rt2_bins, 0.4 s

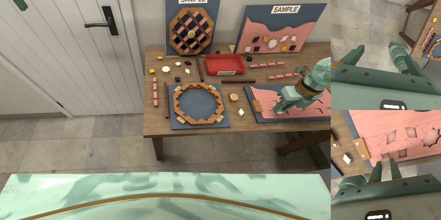R 408 -466 66, -1 0 -100, 5 -100 0, 23. L 511 413 399, 0 0 -100, 0 -100 0, 110. Base. Head 0 60. Camera 106 0 583, 50 0 -87, 0 -100 0

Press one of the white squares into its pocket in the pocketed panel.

0 128 127 127 128 128 128 255 128 128 128 128 128 128 0 128 128 128 128 128
